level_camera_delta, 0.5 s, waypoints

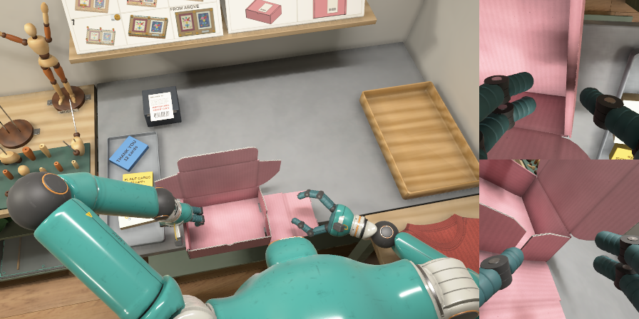R 178 1056 477, -92 11 37, 20 -67 71, 59, tips 0 -39 145, 12 38 146, -12 37 146. L -144 1059 439, 14 97 22, -97 17 -14, 37, tips 0 26 145, 12 -29 146, -12 -27 147. Base. Camera 1944, 0 85 52, 100 -1 0

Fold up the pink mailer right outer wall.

R510534446456529513501t500499500i500500500m500500500 L564489531492487453509t500506501i500498500m500495500 B500500500
